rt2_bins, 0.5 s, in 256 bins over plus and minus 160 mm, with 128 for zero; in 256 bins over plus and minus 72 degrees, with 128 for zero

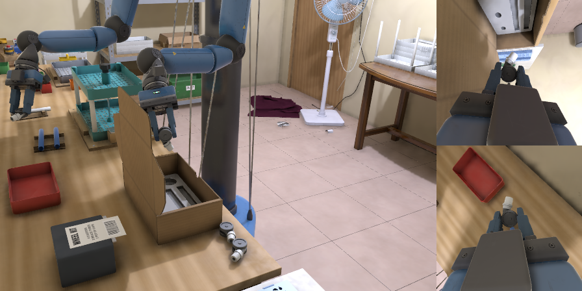R 628 -207 168, 48 34 -81, 50 -86 -7, 33. L 526 316 201, 42 63 -65, -74 66 16, 33. Base. Camera 1212 1012 617, -72 -55 -42, -61 79 2

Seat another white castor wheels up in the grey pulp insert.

0 128 128 128 128 128 128 193 128 128 128 128 128 128 193 165 200 127
